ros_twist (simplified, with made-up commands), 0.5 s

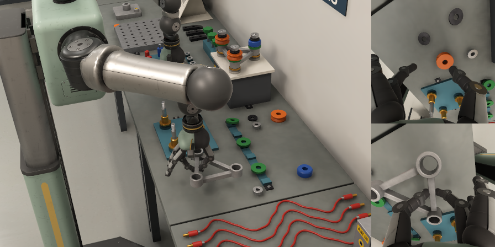R 340 -227 71, 2 0 -100, -96 29 -1, 7, tips 0 -15 144, 23 84 142, 0 10 146, -23 82 143. L 398 268 96, 0 0 -100, 87 -49 0, 68, tips 0 43 145, 23 -102 129, 0 -42 147, -23 -102 129. Base. Camera 45 -1434 1067, 18 81 -56, 96 -26 -6

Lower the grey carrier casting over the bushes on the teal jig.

right_twist: {linear: {x: 0.003, y: 0.023, z: 0.074}, angular: {x: -0.01, y: -0.06, z: 0.69}}
right_gripper: {position: 0.000}
right_thumb: {thumb_x: 0.000, thumb_y: 0.000, thumb_z: 0.000}
right_index: {index_x: 0.000, index_y: -0.010, index_z: 0.004}
right_middle: {middle_x: 0.000, middle_y: 0.000, middle_z: 0.000}
right_ring: {ring_x: 0.000, ring_y: -0.004, ring_z: 0.001}
left_twist: {linear: {x: 0.000, y: 0.000, z: 0.000}, angular: {x: 0.00, y: 0.00, z: 0.00}}
left_gripper: {position: 0.068}
left_thumb: {thumb_x: 0.000, thumb_y: 0.000, thumb_z: 0.000}
left_index: {index_x: 0.000, index_y: 0.000, index_z: 0.000}
left_middle: {middle_x: 0.000, middle_y: 0.000, middle_z: 0.000}
left_ring: {ring_x: 0.000, ring_y: 0.000, ring_z: 0.000}
cmd_vel: {linear: {x: 0.000, y: 0.000}, angular: {z: 0.000}}
